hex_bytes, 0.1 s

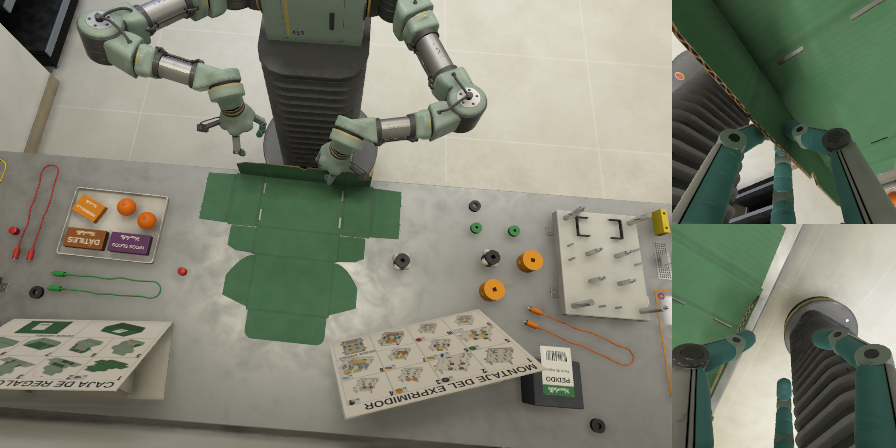R -233 1039 577, 0 100 -1, 10 1 100, 67, tips 0 -42 146, 36 21 147, -36 21 147. L 0 1090 498, -21 98 1, -10 -1 -100, 0, tips 0 8 146, 6 -4 144, -5 -4 146. Base. Camera 1149, 2 95 30, 100 -2 0

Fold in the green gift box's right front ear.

80B7DF8CC800800800858800800800800800800800800800800800800800800800E19800800800800800800800800800800800800
